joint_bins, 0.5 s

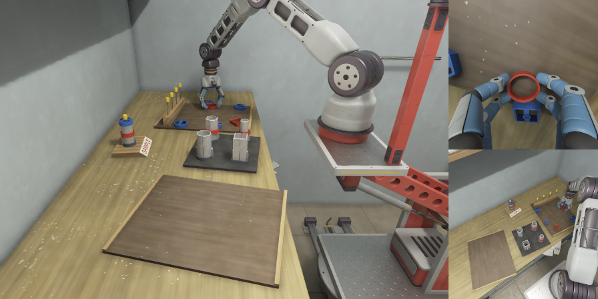R joints 46 54 81 0 45 -61, 726 -476 26, 0 0 -100, 96 26 0, 42, tips 18 -29 147, 18 29 147, -18 30 147, -18 -29 147. Torso joints 441. Base. Camera 672 915 531, -1 -88 -48, -100 0 1

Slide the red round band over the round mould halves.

128 127 128 128 128 128 48 128 134 125 128 119 125 128 119 125 128 137 125 128 128 128 128
